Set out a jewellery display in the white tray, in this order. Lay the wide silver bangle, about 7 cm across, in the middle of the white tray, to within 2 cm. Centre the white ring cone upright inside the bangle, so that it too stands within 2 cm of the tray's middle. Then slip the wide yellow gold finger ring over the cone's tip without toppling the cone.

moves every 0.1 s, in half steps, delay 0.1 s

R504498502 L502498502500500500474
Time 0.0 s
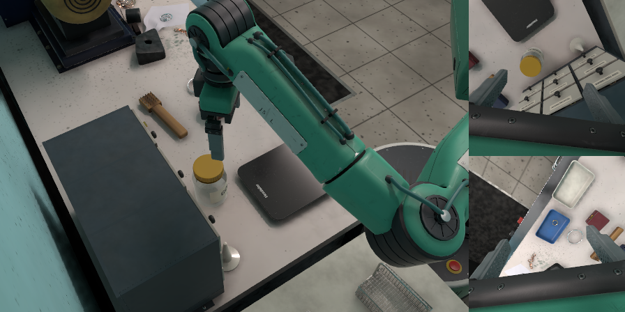C552 R518649493500600501477501403110e567626566 L492648382500600500476500403110e556633325

R508498513e507494511 L500504514500498500500
R518498533e522482533 L498512532500496500500e488490513
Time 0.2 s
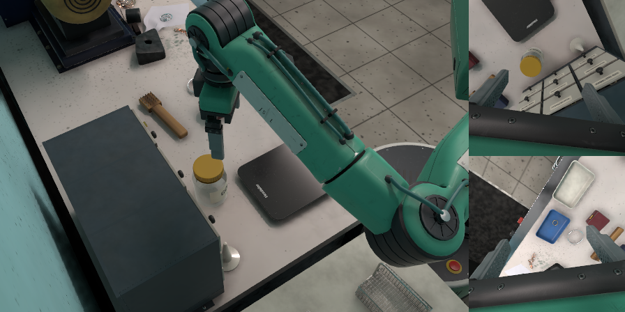C552 R519649494500600501477501403110e567625567 L492649382500600501477501403085e555633326

R529498558e541464558 L493522556500494500500e483478522
R538498579e561450574 L488530575500492502500e472480533
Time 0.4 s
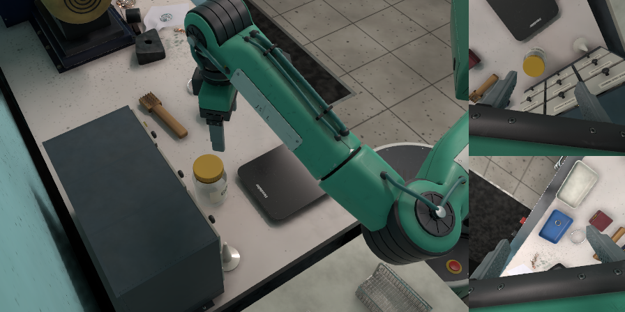C552 R521649499500600501477501403110e572622573 L491651387500600501479501402084e554631328

R545496590e576440580 L485538587500490502500e460494543
R548496597e581458579 L484544593500488500500e453506550
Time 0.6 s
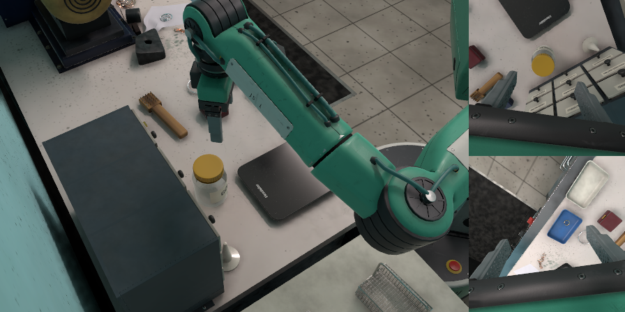C552 R526649509500600501477501403110e580615582 L489655397500600500482500402084e550630332

R550496599e577488576 L484546595500488500500e452512560
R550498599e573510572 L484546597500488500500e451514564
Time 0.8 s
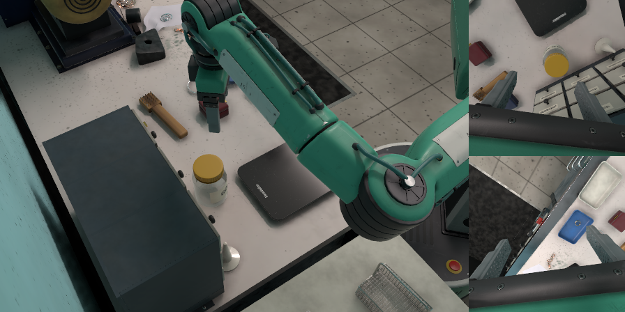C552 R530648519500600501477501403110e588613590 L487660406500600500487500401084e545631337

R548500597 L483546599500488500500e453514569
R545498590500500500500 L484544597500488502500e457512569
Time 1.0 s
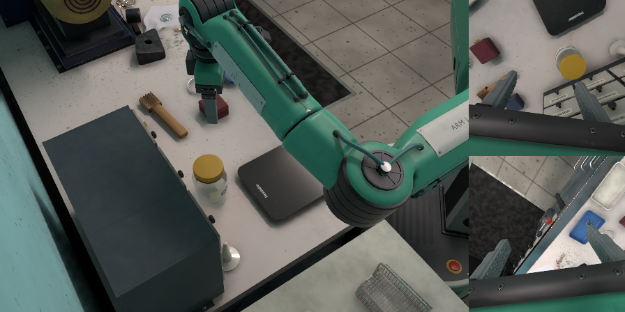C552 R535649529500600501477500403110e596615597 L485665416500600500492500400084e540632344

R539498576 L484546597500488502500
R531496558 L484544597502488502500
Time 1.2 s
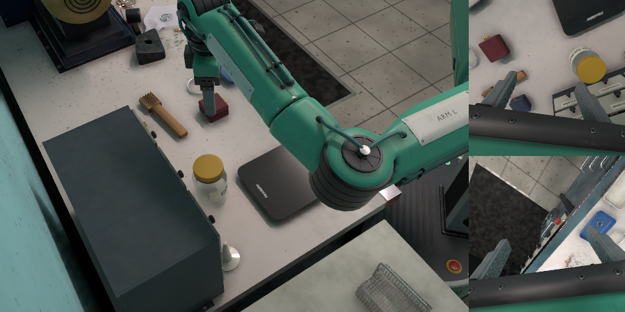C552 R539648538499600500477500403110e603617602 L483670427500600500496500400084e536633352

R519498537 L482546594502488500500
L482546594502488500500
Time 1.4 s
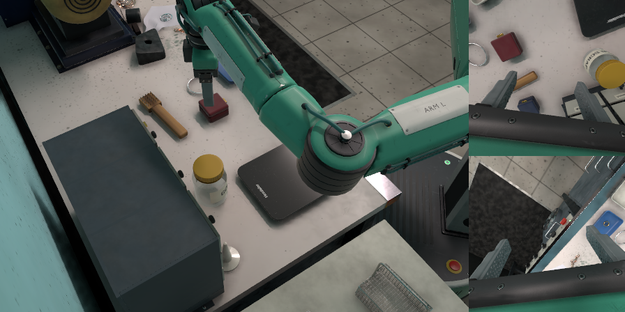C552 R541648542499600500477500403110e606618605 L481675437500600500500500400084e532636360

L482546594500488500500
L482546594500488502500e474516589
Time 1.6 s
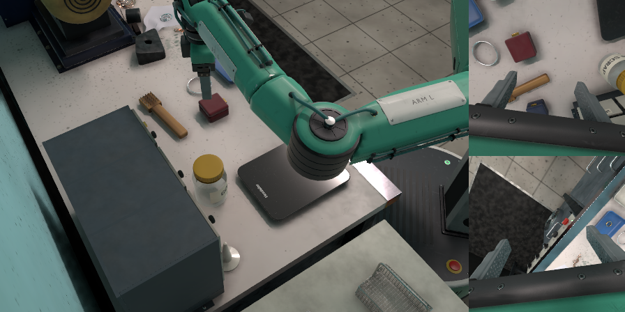C552 R541648542500600501477500403110e607618605 L479680447501600500505500400084e529638369

L484544595500488502500e478516594
L484542595502488502500e482518596
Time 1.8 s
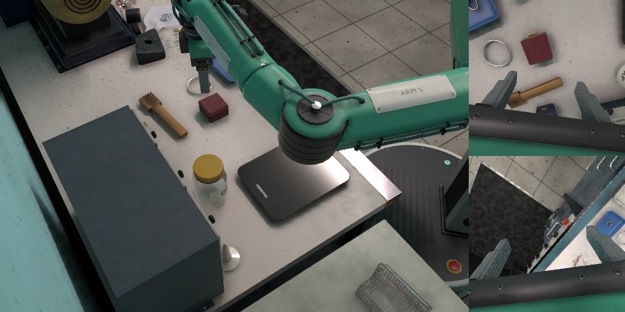C552 R541648542500600501477501403110e607618605 L477685457500600500509500400084e527639378

L484548593502488502500e485522601
R502498498 L482550592502490502500e491522604
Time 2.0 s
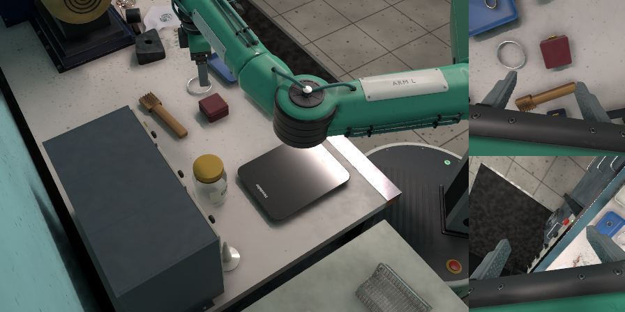C552 R542648542500600501477501403110e607618605 L475690467500600500514500401084e525641388

L486556581500490502500e498532596
L488564563500492502500e504542579
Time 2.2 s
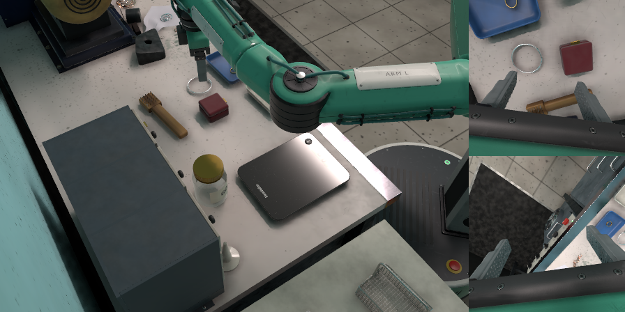C552 R542649542500600501477501403110e607618605 L473696476500600499517499402084e525644398

L493564539502494500500
L497556520
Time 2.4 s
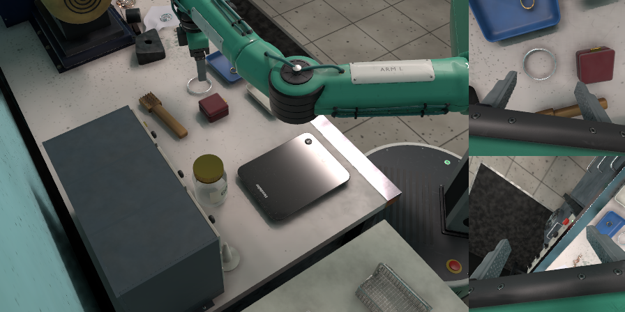C552 R542649543500600501477500403110e607618605 L473703481500600500520500402084e526648404

L499536504
L500514498500500502500
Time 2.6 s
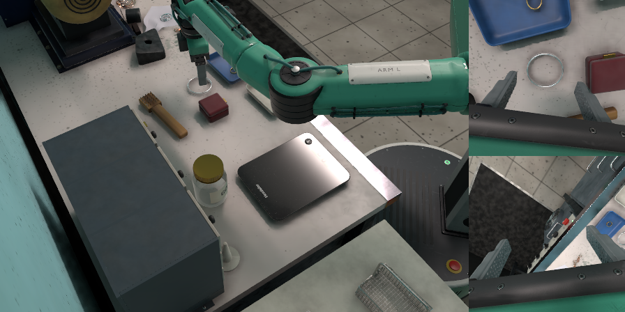C552 R542649542500600501477500403110e607618605 L472708482500600500520500402084e526651405

hold
hold
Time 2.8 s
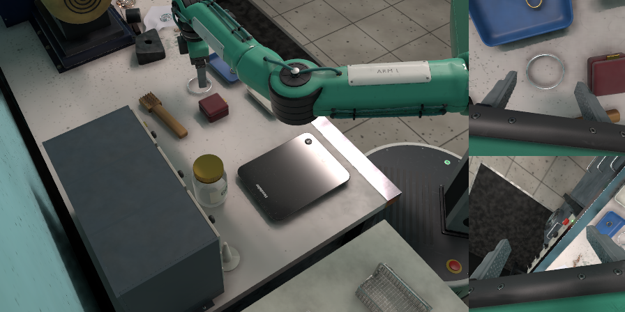C552 R542648542500600501477500403110e607618605 L472708482500600500520500402084e526651405

hold
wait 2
R502496496 L503496494
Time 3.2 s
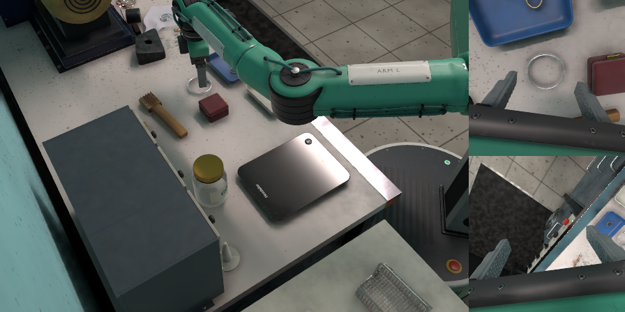C552 R542649543500600501477500403110e607618605 L472708482500600500520500402084e526651405

hold
hold
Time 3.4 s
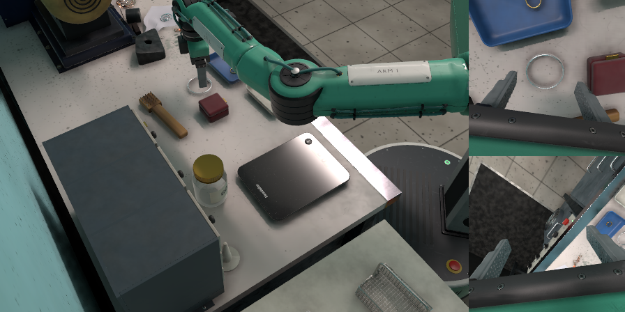C552 R542648542500600501477500403110e607618605 L472708482500600500520500402084e526651405

hold
L500502498
L498520502
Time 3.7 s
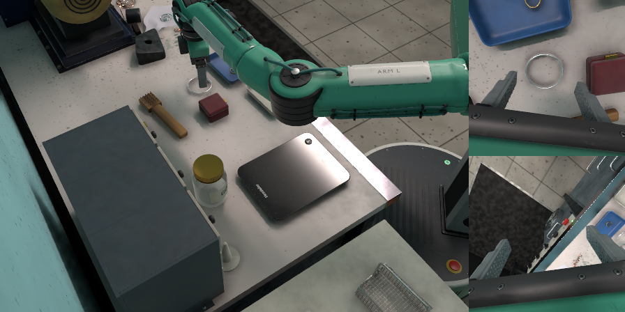C552 R542648542500600501477500403110e607618605 L472708482500600500520500402084e526651405

L496540503
L498548502
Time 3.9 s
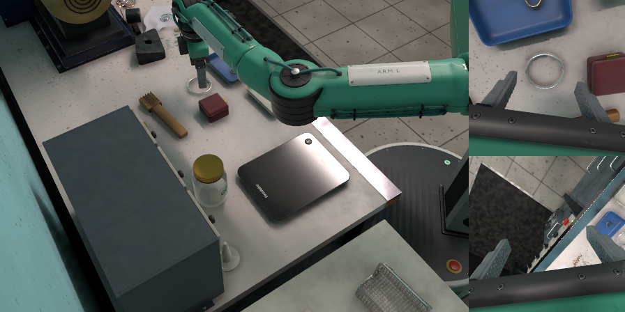C552 R542648542500600501477500403110e607618605 L472711482500600500520500402084e527653406

L500542500
L502526498
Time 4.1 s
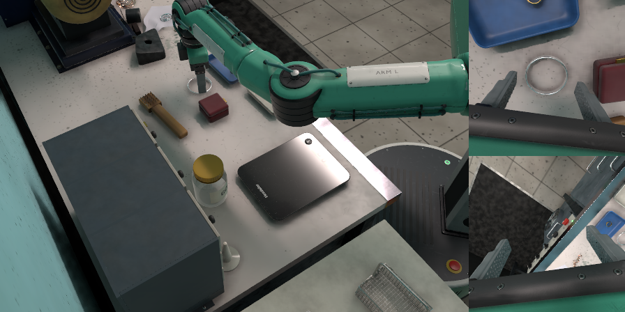C552 R542648542500600501477500403110e607618605 L471716482500600500520500402084e527656407

R502498496 L502516498
hold
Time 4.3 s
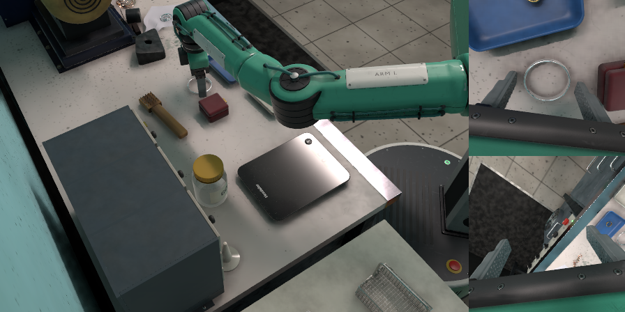C552 R542648542500600501477500403110e607618605 L471719483500600500520500402084e527657408

hold
hold
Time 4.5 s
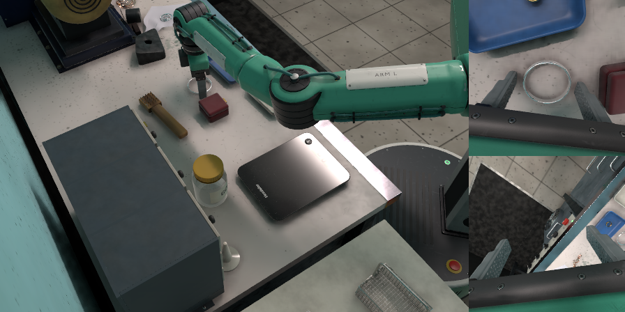C552 R542648542500600501477500403110e607618605 L471719483500600500520500402084e527657408

L502498498502500500460
L502498498502500500460
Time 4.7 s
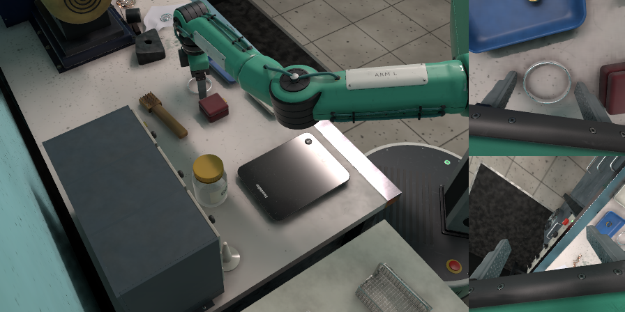C552 R542648542500600501477500403110e607618605 L471719483500600500520500402074e527657407

L502498496500500500460
L502498496500500500490
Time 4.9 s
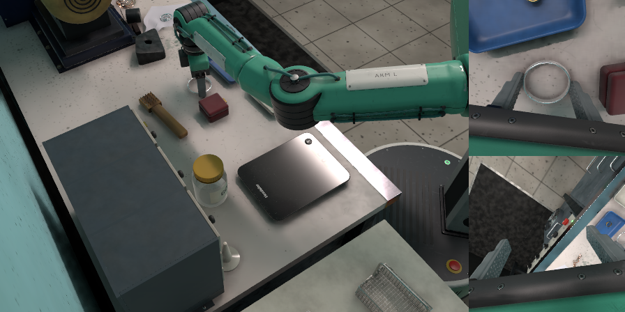C552 R542648542500600501477500403110e607618605 L471719482500600500520500402067e527657407

L502494498500500500490
L500478498500500500490
L502456498
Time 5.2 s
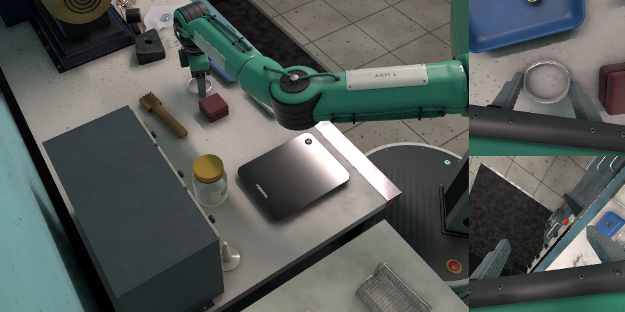C552 R542648542500600501477500403110e607618605 L471719482500600500520500402067e527656407

L508432497500498500500e495466493
L521420495500494500500e492458485
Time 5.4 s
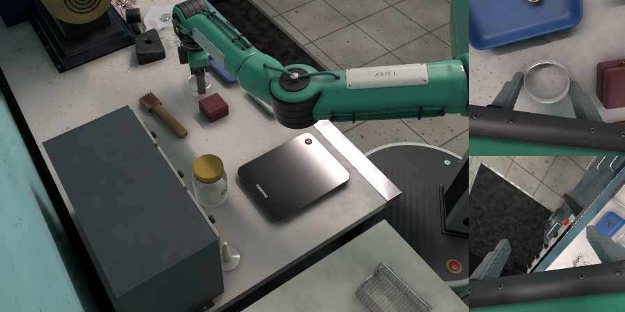C552 R542648542500600501477500403110e607618605 L471714482500600500520500402067e526653406

L546426488500488500500
L573444479500484498500
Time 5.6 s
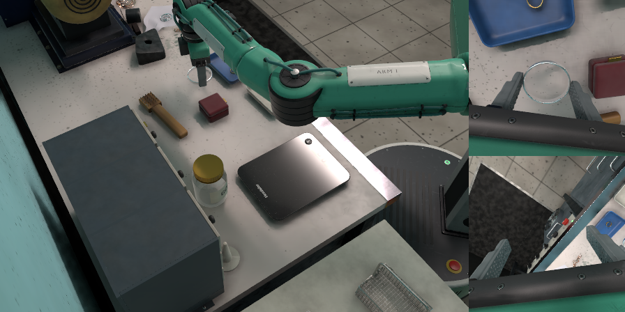C552 R542648542500600501477500403110e607618605 L474705482499600500523500403067e526649402

L592468473500480498500
L600486473500478498500
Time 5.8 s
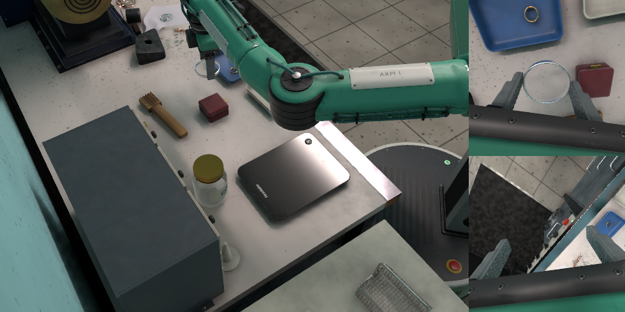C552 R542648542500600500477500403110e607618605 L482700480499600500529500404067e526649394

L603498471500476498500e506510440
L602500473500476498500e507508446
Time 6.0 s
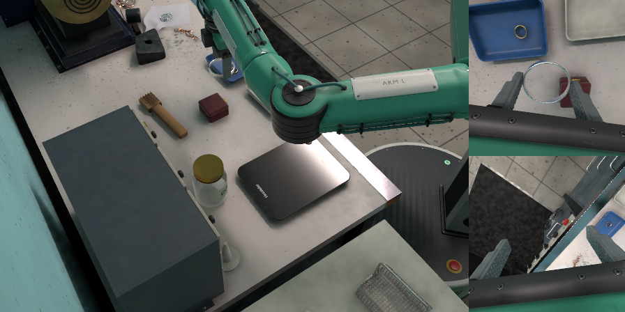C552 R542648542500600501477500403110e607618605 L493699477500600500537500407067e526650388

L602500473500476498500e508512451
L602506473500478498500e510518457
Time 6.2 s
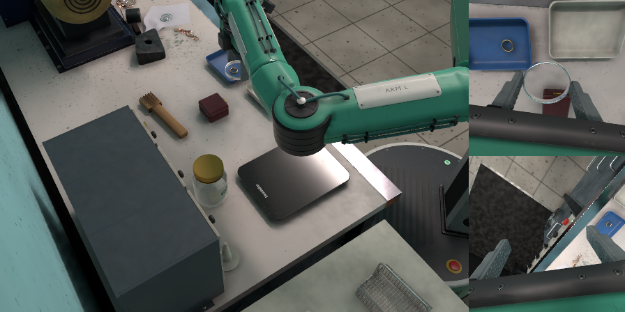C552 R542648542500600501477500403110e607618605 L503699474500600500545500411067e527651382

L592522475500480500500e508520467
L575538481500484500500
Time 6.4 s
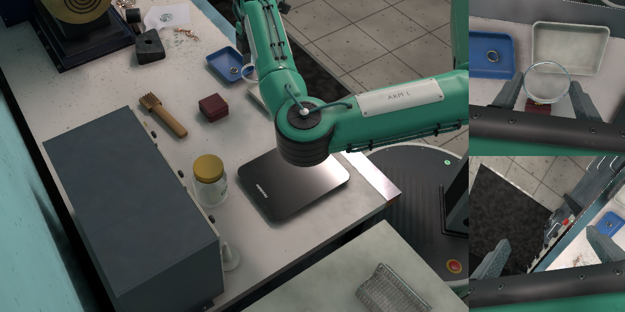C552 R542648542500600501477500403110e607618605 L513700471500600501551501414067e528652378

L548546488500488498500
L523540495
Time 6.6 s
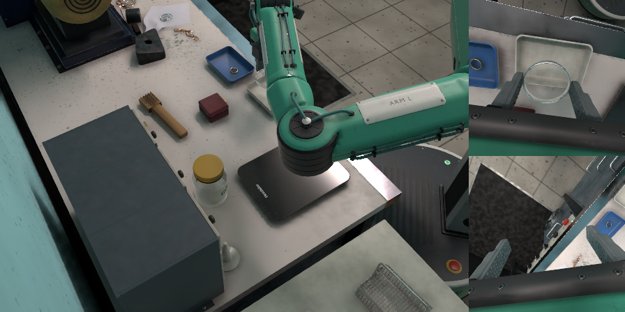C552 R542648542500600501477500403110e606618605 L520705470499600500556501417067e529655376

L508526497
hold
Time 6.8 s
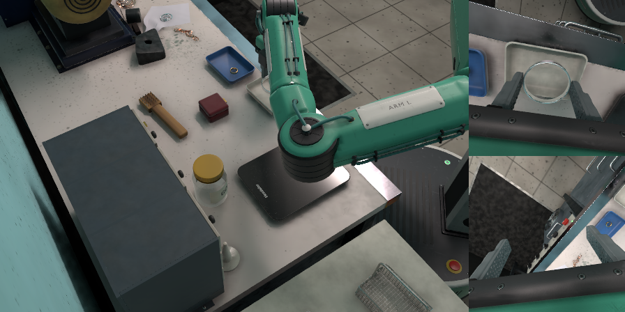C552 R542648542500600501477500403110e606618605 L522709469500600500557500418067e529657376

hold
hold
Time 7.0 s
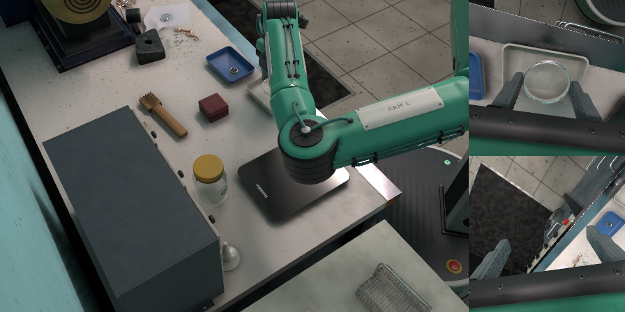C552 R542648542500600501477500403110e606618605 L522710469500600500557500418067e529657376

hold
hold
L502498500
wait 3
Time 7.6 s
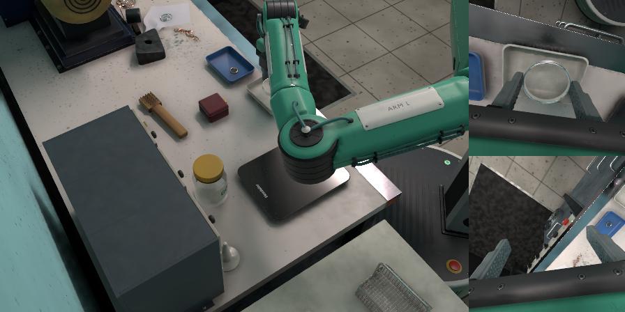C552 R542648542500600501477500403110e606618605 L522710470500600500557500418067e529657376

L496514501
L492530503
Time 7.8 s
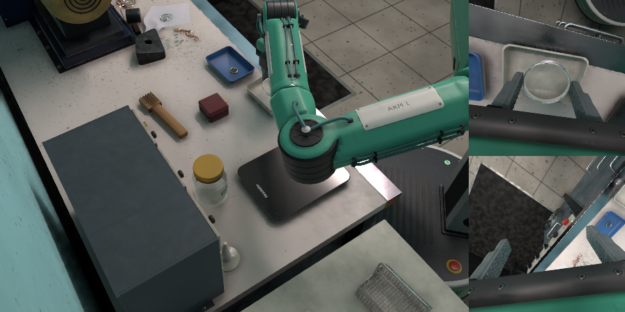C552 R542648542500600501477500403110e606618605 L521711470500600501557500418067e529658376

L494536503
L498532500
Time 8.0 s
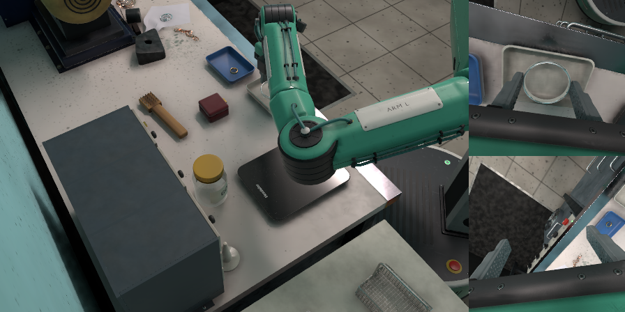C552 R542648542500600501477500403110e606618605 L520715470500600500557500418067e529660377

L502524498
L500514498
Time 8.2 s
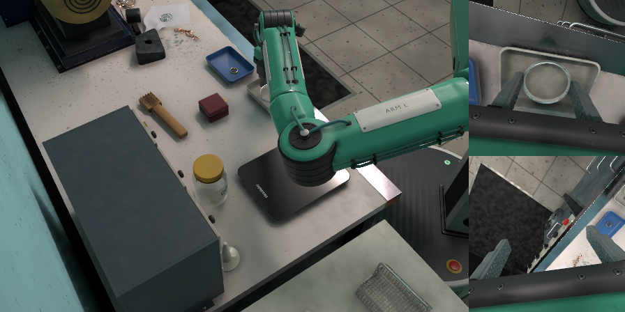C552 R542648542500600501477500403110e606618605 L521718470500600500557500418067e530662377

L500506500
hold
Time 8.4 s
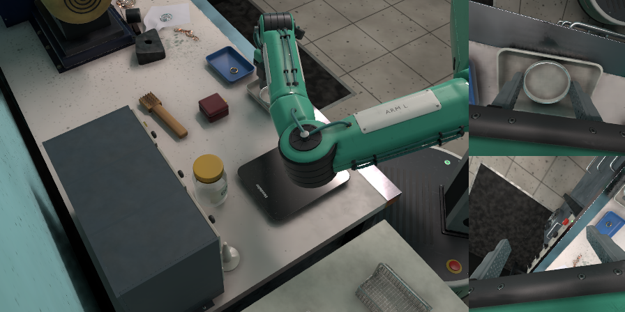C552 R542648542500600501477501403110e606618605 L520718470500600500557500418067e530662377

hold
L502500498500500500514
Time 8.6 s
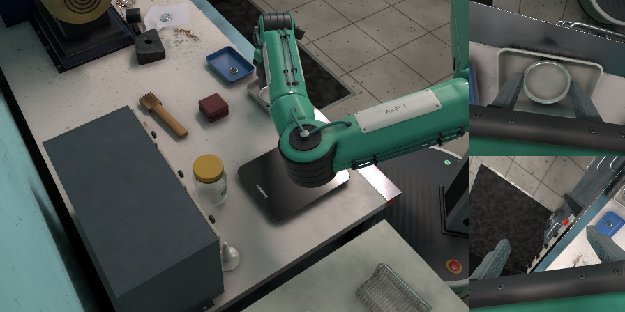C552 R542648542500600501477500403110e606618605 L520718470500600500557500418067e530662377

L502500498500500500511
hold
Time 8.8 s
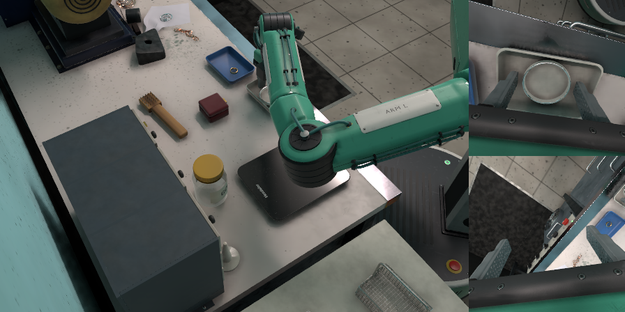C552 R542648542500600501477500403110e606618605 L520719470500600500557500418078e530662377

hold
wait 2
L502474498
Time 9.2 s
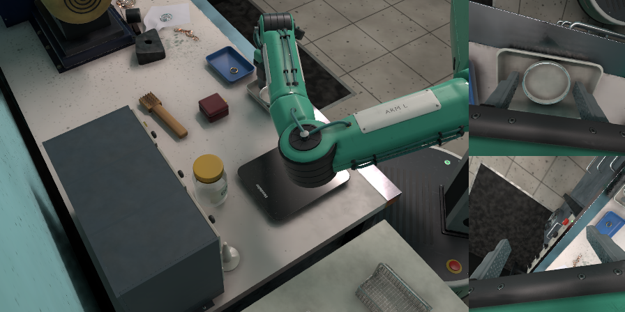C552 R542648542500600501477500403110e606618605 L520719470500600500557500418078e530662377

L500448498
L499418496500500502500e492458499
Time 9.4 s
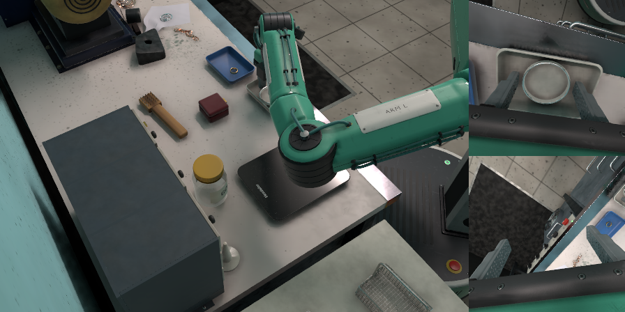C552 R542648542500600501477501403110e606618605 L520716470500600500557500418078e529660377

L500406486e493450493
L494410455497502506500e500450468
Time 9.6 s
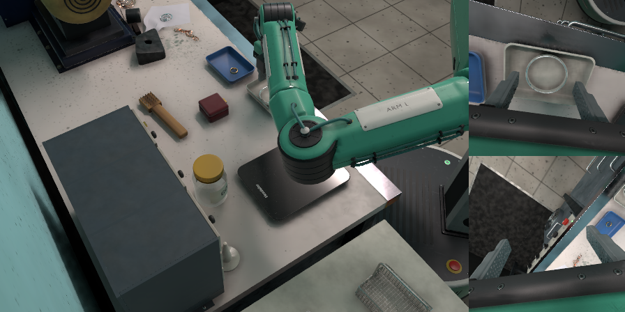C552 R542648542500600501477500403110e607617605 L520707470499600500557500418078e529654376

L488430422495502509500e510458441
L485458397493502511500e521470418
